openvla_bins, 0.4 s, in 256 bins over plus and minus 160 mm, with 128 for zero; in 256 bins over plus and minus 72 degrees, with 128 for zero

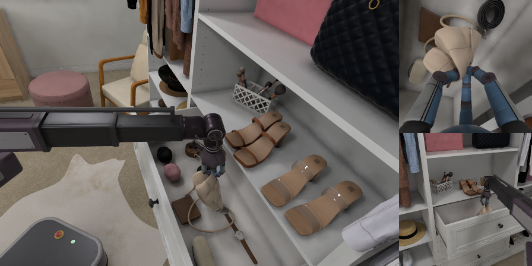R 56 158 917, 5 71 70, 92 -31 25, 0, tips 0 -8 148, 6 4 149, -4 5 148. Camera 917, 10 -75 -65

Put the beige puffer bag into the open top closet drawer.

125 152 149 128 128 128 94 128 128 128 128 128 128 128 128 128
